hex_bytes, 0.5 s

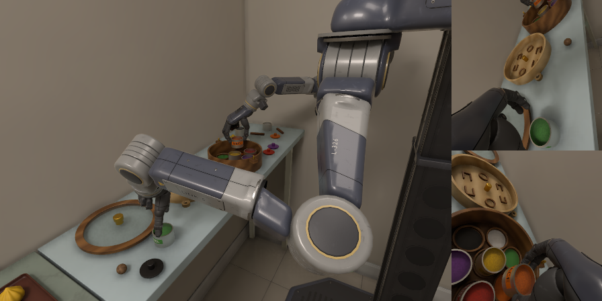R 27 361 970, -1 99 13, -100 0 -7, 44, tips 15 16 124, 24 75 125, 6 74 125, -10 42 56, -22 42 51. L -176 379 491, -14 99 -1, 12 0 -99, 73, tips 15 -3 125, 24 -91 126, 6 -91 125, -10 -40 66, -22 -39 59. Base. Camera 448, -2 39 92, 100 5 0

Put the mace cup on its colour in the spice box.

7D97F191C806802822B358008008008008008008008008008008008008008008008008008008008008003D9800800800800800800800800800800800800800800800800800800
